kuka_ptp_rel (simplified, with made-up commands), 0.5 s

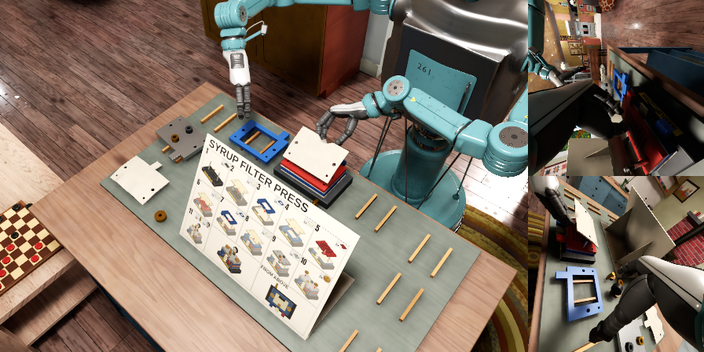R joints 84 69 -57 90 100 -71 -28, 557 -372 165, 0 0 -100, 70 72 0, 96, tips 15 -18 120, 21 112 121, 4 112 122. L joints 95 10 -95 111 29 -60 12, 499 -121 115, 72 -1 -69, 1 100 0, 17, tips 15 -31 124, 21 -62 125, 4 -63 125. Torso joints 204. Base. Camera 1196 301 1012, -44 -42 -79, -66 75 -3

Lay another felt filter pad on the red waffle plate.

R: PTP_REL {A1 -0.01, A2 0.02, A3 0.01, A4 -0.03, A5 0.04, A6 0.00, A7 -0.05}
L: PTP_REL {A1 -1.35, A2 -0.22, A3 -0.65, A4 -0.36, A5 -1.70, A6 0.18, A7 0.34}
L: GRIP(2.1)
